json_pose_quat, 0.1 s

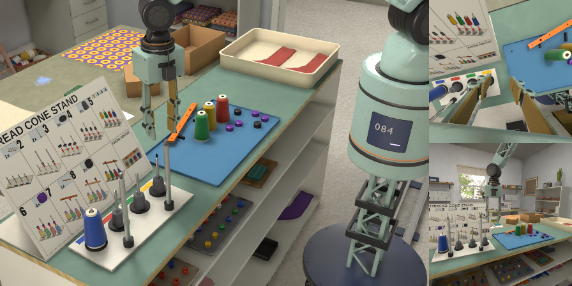R 587 -551 181, 2 0 -100, -93 38 -2, 59. Base. Camera 1592 202 931, -73 -42 -54, -50 87 1
{"arm": {"position": [0.587, -0.551, 0.181], "rotation": [0.007, -0.558, 0.830, -0.005], "gripper": 0.059}, "base": [0.000, 0.000, 0.000]}

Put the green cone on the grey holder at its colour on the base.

{"arm": {"position": [0.529, -0.554, 0.177], "rotation": [-0.002, -0.532, 0.847, 0.000]}}
